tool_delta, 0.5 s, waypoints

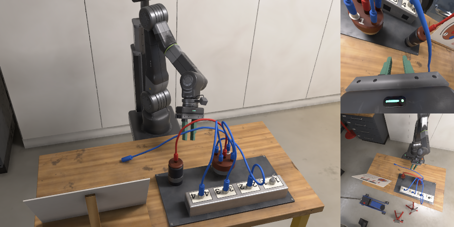R 77 928 1098, -5 80 -60, -80 -39 -45, 30. Base. Camera 1043, 0 59 80, 100 0 0

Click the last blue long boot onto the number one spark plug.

R355628537453469462526 B500500500
